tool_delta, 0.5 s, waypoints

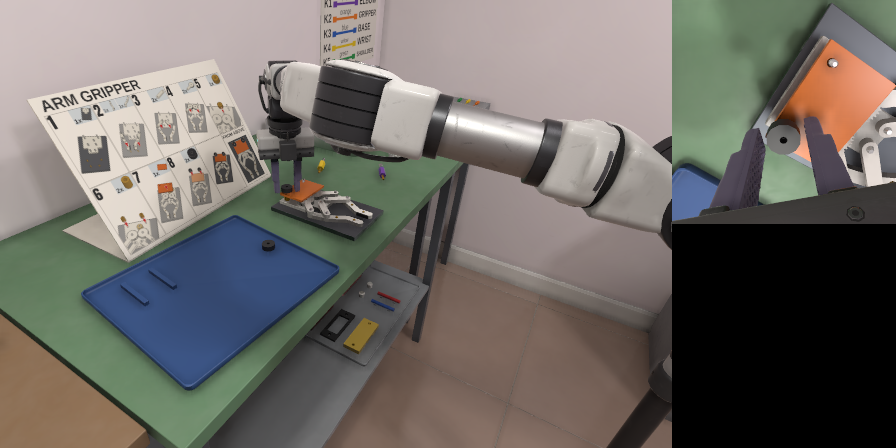R -91 412 805, 0 100 0, 97 0 23, 32. Base. Camera 467, 2 53 85, 100 -4 0

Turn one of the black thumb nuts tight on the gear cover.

R500500500500500370499 B500500500
